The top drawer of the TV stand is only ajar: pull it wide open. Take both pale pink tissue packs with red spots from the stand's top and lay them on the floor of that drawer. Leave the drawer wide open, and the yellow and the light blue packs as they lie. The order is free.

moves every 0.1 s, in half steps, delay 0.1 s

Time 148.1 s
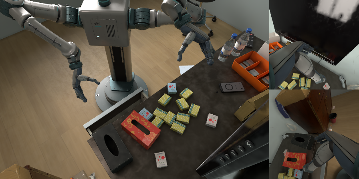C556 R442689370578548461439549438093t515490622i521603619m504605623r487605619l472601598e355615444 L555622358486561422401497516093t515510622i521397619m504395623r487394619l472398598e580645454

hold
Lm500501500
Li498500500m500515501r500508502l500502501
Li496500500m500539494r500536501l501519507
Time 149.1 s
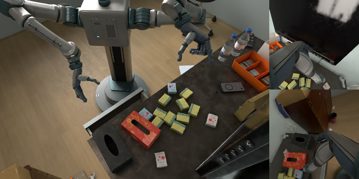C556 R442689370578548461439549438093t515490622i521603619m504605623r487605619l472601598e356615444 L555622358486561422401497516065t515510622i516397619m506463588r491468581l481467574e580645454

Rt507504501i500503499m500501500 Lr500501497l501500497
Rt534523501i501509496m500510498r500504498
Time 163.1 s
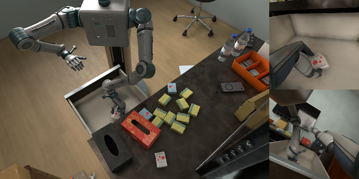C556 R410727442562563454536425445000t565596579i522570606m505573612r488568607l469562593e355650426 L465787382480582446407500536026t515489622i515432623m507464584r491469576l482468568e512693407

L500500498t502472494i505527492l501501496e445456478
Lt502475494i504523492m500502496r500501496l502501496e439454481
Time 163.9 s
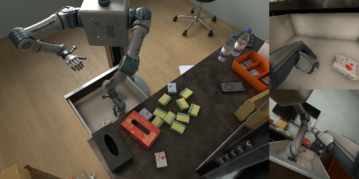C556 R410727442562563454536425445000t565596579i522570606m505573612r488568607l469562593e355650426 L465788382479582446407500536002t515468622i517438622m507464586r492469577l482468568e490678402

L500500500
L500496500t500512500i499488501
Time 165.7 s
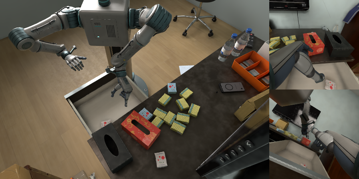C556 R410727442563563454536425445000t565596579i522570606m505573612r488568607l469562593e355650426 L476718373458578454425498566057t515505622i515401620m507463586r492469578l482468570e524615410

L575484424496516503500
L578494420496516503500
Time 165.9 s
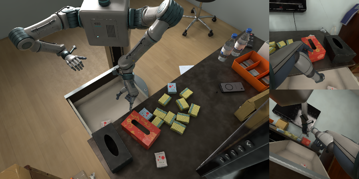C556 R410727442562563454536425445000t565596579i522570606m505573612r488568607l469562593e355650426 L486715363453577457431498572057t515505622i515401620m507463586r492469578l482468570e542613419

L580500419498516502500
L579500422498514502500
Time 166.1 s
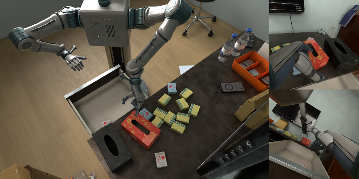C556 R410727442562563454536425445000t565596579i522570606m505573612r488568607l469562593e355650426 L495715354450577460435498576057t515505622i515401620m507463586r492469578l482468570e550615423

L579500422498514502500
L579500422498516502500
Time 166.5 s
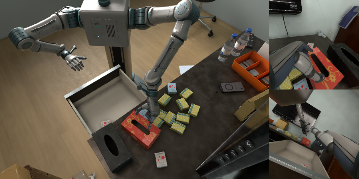C556 R410727442562563454536425445000t565596579i522570606m505573612r488568607l469562593e355650426 L510715339445575464444498583057t515505622i515401620m507463586r492469578l482468570e558620427

L579502422498514500500
L577500422498514500500
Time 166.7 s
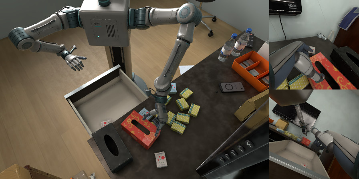C556 R410727442562563454536425445000t565596579i522570606m505573612r488568607l469562593e355650426 L519715330442575467448498586057t515505622i515401620m507463586r492469578l482468570e561625428

L577502422496514503500
L577504422496516503500
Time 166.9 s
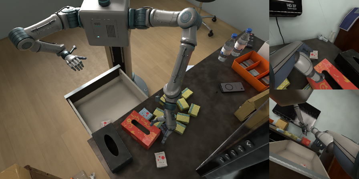C556 R410727442562563454536425445000t565596579i522570606m505573612r488568607l469562593e355650426 L527715322440574470454499589057t515505622i515401620m507463586r492469578l482468570e563630426

L579510422498516502500
L572518427498516502500
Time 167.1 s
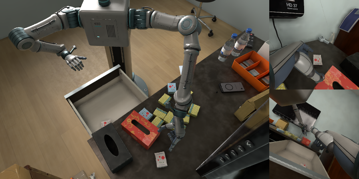C556 R410727442562563454536425445000t565596579i522570606m505573612r488568607l469562593e355650426 L536716313438574473459499591057t515505622i515401620m507463586r492469578l482468570e564638424

L558530440496514503500
L539538458496512503500
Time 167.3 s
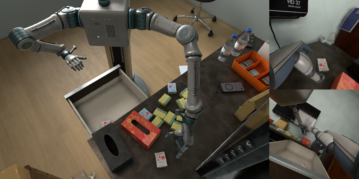C556 R410727442562563454536425445000t565596579i522570606m505573612r488568607l469562593e355650426 L545719304435573478467499594057t515505622i515401620m507463586r492469578l482468570e561652417

L517536481496508503500
L503528493498504500500
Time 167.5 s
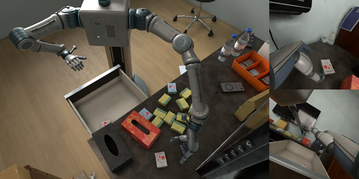C556 R410727442562563454536425445000t565596579i522570606m505573612r488568607l469562593e355650426 L547723302434572480470499595057t515505622i515401620m507463586r492469578l482468570e559656415

hold
hold
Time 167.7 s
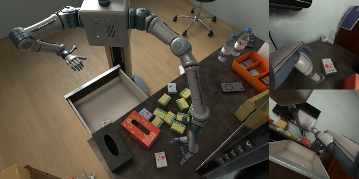C556 R410727442562563454536425445000t565596579i522570606m505573612r488568607l469562593e355650426 L547725302434572480471500596057t515505622i515401620m507463586r492469578l482468570e557660413

hold
hold
L491506498
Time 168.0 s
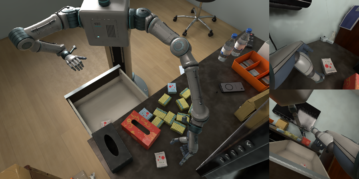C556 R410727442562563454536425445000t565596579i522570606m505573612r488568607l469562593e355650426 L547725302434572480471500596057t515505622i515401620m507463586r492469578l482468570e557660413

L479512496
L462522493
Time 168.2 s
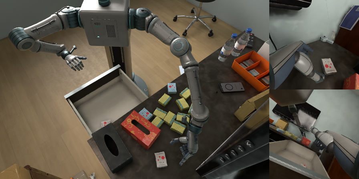C556 R410727442562563454536425445000t565596579i522570606m505573612r488568607l469562593e355650426 L546726302434572480471500596057t515505622i515401620m507463586r492469578l482468570e556660413

L449530489
L445538488
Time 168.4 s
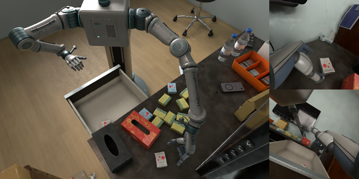C556 R410727442562563454536425445000t565596579i522570606m505573612r488568607l469562593e355650426 L541729301434572480470500596057t515505622i515401620m507463586r492469578l482468570e554661411

L453542491
L468542492
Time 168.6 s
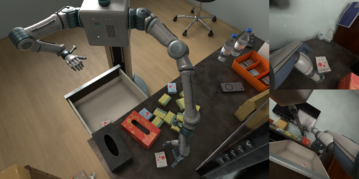C556 R410727442562563454536425445000t565596579i522570606m505573612r488568607l469562593e355650426 L535733299434572480471500596057t515505622i515401620m507463586r492469578l482468570e551664410

L478538494498500500500
L485530497
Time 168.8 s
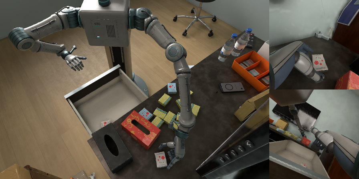C556 R410727442562563454536425445000t565596579i522570606m505573612r488568607l469562593e355650426 L532738299434572480471500596057t515505622i515401620m507463586r492469578l482468570e549668409

L489520498
L496510499
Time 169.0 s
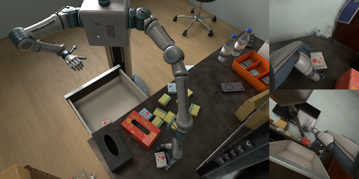C556 R410727442562563454536425445000t565596579i522570606m505573612r488568607l469562593e355650426 L531741298434572479471500596057t515505622i515401620m507463586r492469578l482468570e548670408

hold
hold
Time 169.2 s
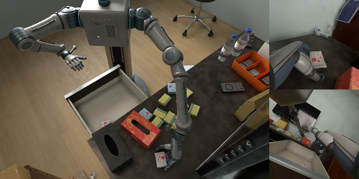C556 R410727442562563454536425445000t565596579i522570606m505573612r488568607l469562593e355650426 L530742298433572479471500596057t515505622i515401620m507463586r492469578l482468570e547670408

L500500500
Lt500494500i500505501
L500502498t500488500i500511502
L500506498t500488500
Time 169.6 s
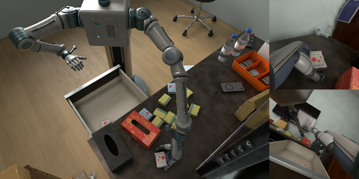C556 R410727442562563454536425445000t565596579i522570606m505573612r488568607l469562593e355650426 L530742298434572479471500596056t515504622i515402620m507463586r492469578l482468570e547670408

Lt499488500
Lt498489500i499511501
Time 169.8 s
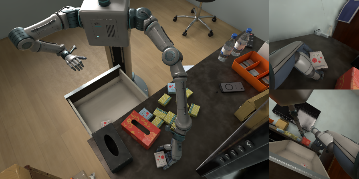C556 R410727442562563454536425445000t565596579i522570606m505573612r488568607l469562593e355650426 L530742298433572479471500596045t517497622i515410622m507463586r492469578l482468570e547671408

Li500520501
Lt498492500
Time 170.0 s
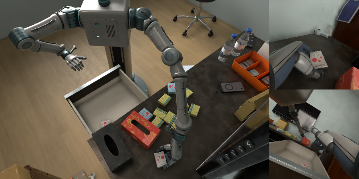C556 R410727442562563454536425445000t565596579i522570606m505573612r488568607l469562593e355650426 L530742298433572479471500596040t517493622i515413622m507463586r492469578l482468570e546671408

Lt498492500i500514500
hold
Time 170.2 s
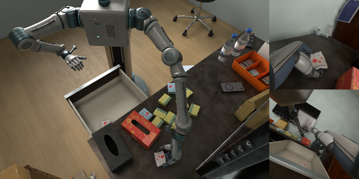C556 R410727442562563454536425445000t565596579i522570606m505573612r488568607l469562593e355650426 L530742298433572479471500596032t517491622i515425623m507463586r492469578l482468570e546671408

Lt498491500i500509500
Lt498500499i500507499r500500499l501500500
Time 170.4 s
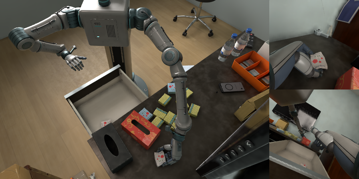C556 R410727442562563454536425445000t565596579i522570606m505573612r488568607l469562593e355650426 L530742298433572479471500596030t517490623i515426623m507463586r492469578l482468570e546671408

Lt498499499i501508499m500501499r500501498l501500499
L500504502t498498499i501508499m500501498
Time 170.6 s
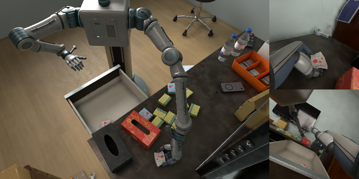C556 R410727442562563454536425445000t565596579i522570606m505573612r488568607l469562593e355650426 L530742298433572479471500596029t517490622i515429623m507463586r492469578l482468570e546671408

L500496502
L500484502
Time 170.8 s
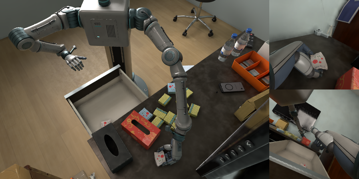C556 R410727442562563454536425445000t565596579i522570606m505573612r488568607l469562593e355650426 L530742298433572479471500596028t517490622i515430623m507464585r492469577l482468569e547670408

L500464500r500500498
L500448500
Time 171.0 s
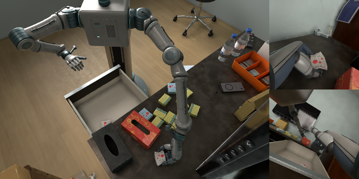C556 R410727442562563454536425445000t565596579i522570606m505573612r488568607l469562593e355650426 L530740298434572479471500596027t515490622i515431623m507464585r492469577l482468569e549667409

L500440500
L500442500
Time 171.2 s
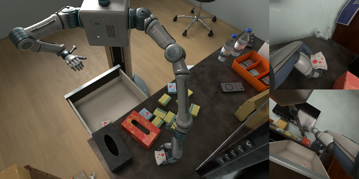C556 R410727442562563454536425445000t565596579i522570606m505573612r488568607l469562593e355650426 L530733298434572479470501596027t515490622i515431623m507464585r492469576l482468569e551662409

L500456500l501500500
L500474500
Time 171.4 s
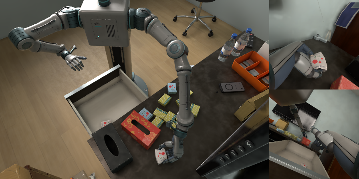C556 R410727442562563454536425445000t565596579i522570606m505573612r488568607l469562593e355650426 L530727298434572479470501596027t515490622i515431623m507464585r492469576l482468569e553658410

L500488500
hold
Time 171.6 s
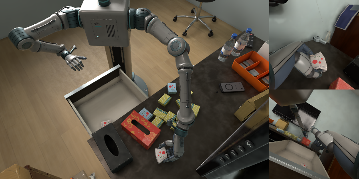C556 R410727442562563454536425445000t565596579i522570606m505573612r488568607l469562593e355650426 L530725298434572479470501596027t515490622i515431623m507464585r492469576l482468568e553656410

hold
hold
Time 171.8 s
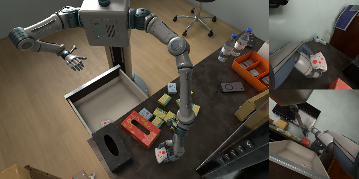C556 R410727442562563454536425445000t565596579i522570606m505573612r488568607l469562593e355650426 L530725298434572479471500596027t515490622i515431623m507464585r492469576l482468568e553656410

hold
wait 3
L495490505
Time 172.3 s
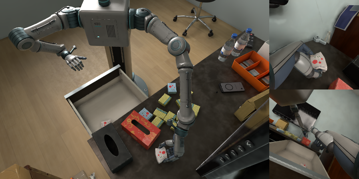C556 R410727442562563454536425445000t565596579i522570606m505573612r488568607l469562593e355650426 L530725298434572479471500596027t515490622i515431623m507464585r492469576l482468568e553656410

L486476513
L472458526
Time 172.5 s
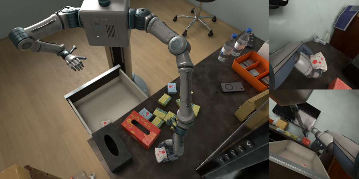C556 R410727442562563454536425445000t565596579i522570606m505573612r488568607l469562593e355650426 L529723299434572479471500596027t515490622i515431623m507464585r492469576l482468568e554655411

L459442539
L448434549
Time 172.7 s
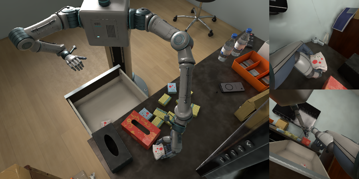C556 R410727442562563454536425445000t565596579i522570606m505573612r488568607l469562593e355650426 L524716303434572479470501596027t515490622i515431623m507464585r492469576l482468568e558646415

L442436556
L435444563
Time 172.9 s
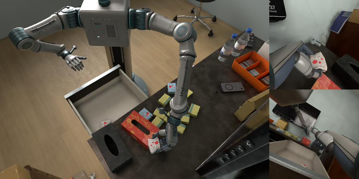C556 R410727442562563454536425445000t565596579i522570606m505573612r488568607l469562593e355650426 L520711308434572479470501595027t515490622i515431623m507464585r492469576l482468568e559642417

L430454569
L426464571
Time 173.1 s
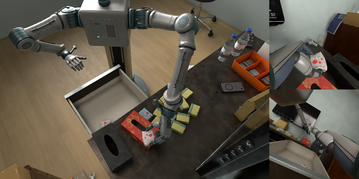C556 R410727442562563454536425445000t565596579i522570606m505573612r488568607l469562593e355650426 L511704317434572478470501595027t515490622i515431623m507464585r492469576l482468568e559629422

L425472574
L423484576
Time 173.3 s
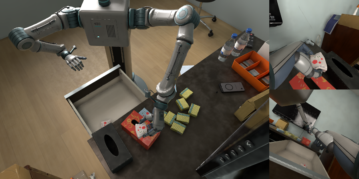C556 R410727442562563454536425445000t565596579i522570606m505573612r488568607l469562593e355650426 L503701325434572478470501595027t515490622i515431623m507464585r492469576l482468568e558622426

L423494576
L423498574
